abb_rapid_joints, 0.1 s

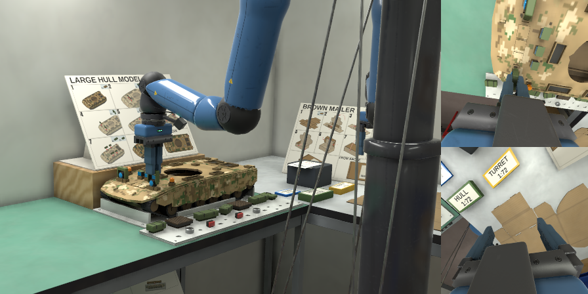R joints 51 -7 116 0 -110 -36, 273 -453 154, 0 0 -100, -26 -97 0, 94. L joints 4 7 97 0 -104 5, 477 241 133, 0 0 -100, 15 -99 0, 11. Torso joints 815. Base. Camera -776 1048 444, 76 -63 -16, -63 -77 3
T_ROB_R: MoveAbsJ [50.8,-6.7,116.1,-0.1,-109.5,-35.8], vmax, fine, tool0;
T_ROB_R: g_MoveTo 94.0;
T_ROB_L: MoveAbsJ [3.7,7.0,97.0,0.0,-104.0,4.8], vmax, fine, tool0;
T_ROB_L: g_MoveTo 11.0;
Set_torso [815.1];
Set_base [0.0,0.0,0.0];

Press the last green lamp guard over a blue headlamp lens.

T_ROB_L: MoveAbsJ [3.7,6.9,95.6,0.0,-102.6,4.8], vmax, fine, tool0;
T_ROB_L: g_MoveTo 0.0;
Set_base [0.1,0.0,0.0];
